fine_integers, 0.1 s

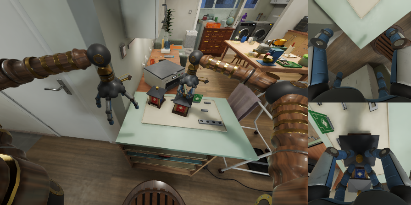R 757 -214 203, 0 1 -100, -40 92 1, 51, tips 0 -36 178, 35 0 179, 0 35 179, -35 0 178. L 515 232 297, 0 0 -100, 0 -100 0, 195, tips 0 110 179, 110 0 179, 0 -110 179, -110 0 179. Base. Camera 119 4 729, 71 3 -71, 5 -100 0
75683,-21414,20255,-6342,30752,183,5147,0,-3604,17841,3471,-19,17853,20,3502,17863,-3486,9,17824,51478,23202,29652,-31411,12,32,19540,0,10973,17884,10978,3,17882,-2,-10966,17888,-10982,3,17879,0,0,0

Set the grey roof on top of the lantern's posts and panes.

74781,-21055,23800,-6347,30744,174,5963,0,-3957,17841,3939,-19,17870,20,3973,17878,-3956,9,17838,51448,23200,29668,-31406,13,11,19540,0,10973,17885,10978,3,17882,-1,-10966,17888,-10982,3,17879,-8,8,3
